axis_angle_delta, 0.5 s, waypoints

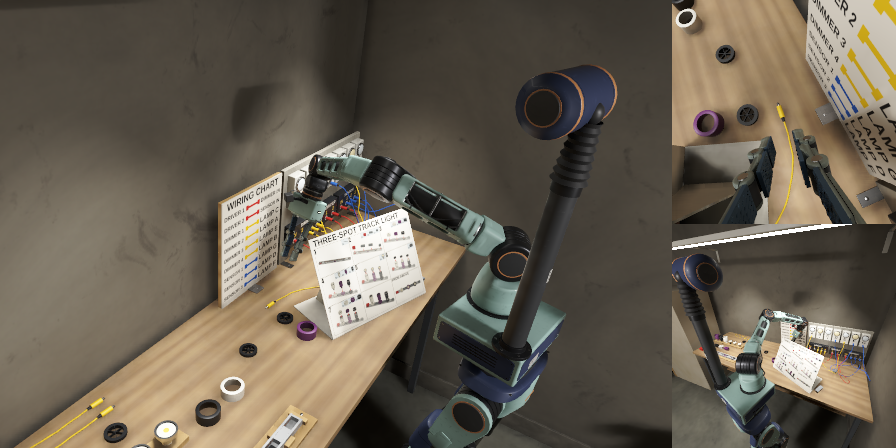R 632 152 164, -2 42 -91, 100 5 0, 26. Base. Camera -348 1144 1036, 56 -68 -48, -73 -67 10

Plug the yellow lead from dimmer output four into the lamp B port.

position: -0.7 5.5 -3.4; rotation: 0.27 0.07 0.96 5.0
base: 0.0 0.0 0.0
